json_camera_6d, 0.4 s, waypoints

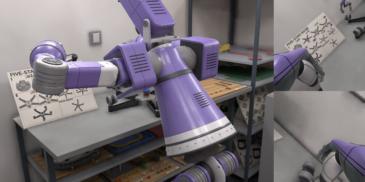R -131 -98 1869, 3 96 29, -75 -17 64, 59, tips 15 10 125, 24 83 126, 6 84 125, -10 40 66. L -340 5 1272, 4 96 29, 41 25 -88, 0, tips 14 -41 123, 22 -50 125, 4 -50 125, -13 -51 122. Base. Camera 582, -4 -96 -29
{"right": {"position": [-0.131, -0.098, 1.869], "rotation": [-0.661, 0.237, -0.712, -0.750, -0.167, 0.640], "gripper": 0.059, "thumb": [0.015, 0.010, 0.125], "index": [0.024, 0.083, 0.126], "middle": [0.006, 0.084, 0.125], "ring": [-0.010, 0.040, 0.066]}, "left": {"position": [-0.340, 0.005, 1.272], "rotation": [0.912, -0.152, 0.380, 0.408, 0.248, -0.879], "gripper": 0.000, "thumb": [0.014, -0.041, 0.123], "index": [0.022, -0.050, 0.125], "middle": [0.004, -0.050, 0.125], "ring": [-0.013, -0.051, 0.122]}, "base": [0.000, 0.000, 0.000]}

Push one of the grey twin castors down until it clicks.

{"right": {"position": [-0.129, -0.050, 1.883], "rotation": [-0.651, 0.239, -0.720, -0.758, -0.163, 0.631], "gripper": 0.059, "thumb": [0.015, 0.010, 0.125], "index": [0.024, 0.083, 0.126], "middle": [0.006, 0.084, 0.126], "ring": [-0.010, 0.040, 0.067]}, "left": {"position": [-0.340, 0.005, 1.272], "rotation": [0.912, -0.152, 0.380, 0.408, 0.248, -0.879], "gripper": 0.000, "thumb": [0.015, -0.044, 0.123], "index": [0.021, -0.048, 0.125], "middle": [0.004, -0.049, 0.124], "ring": [-0.013, -0.051, 0.122]}, "base": [0.000, 0.000, 0.000]}
